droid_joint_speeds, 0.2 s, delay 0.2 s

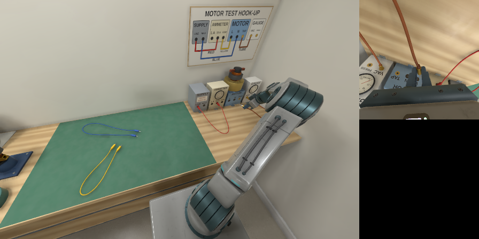R joints 68 41 17 77 21 47 -94, 503 -505 95, 53 1 -85, -36 91 -21, 11. Torso joints 413. Base. Camera 2 126 609, 69 -21 -69, -29 -96 0

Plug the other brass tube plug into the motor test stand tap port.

[-0.41, 0.33, -0.40, -0.45, -0.13, -0.23, 0.73, 1.00, 0.000, 0.000, 0.000, 0.00]
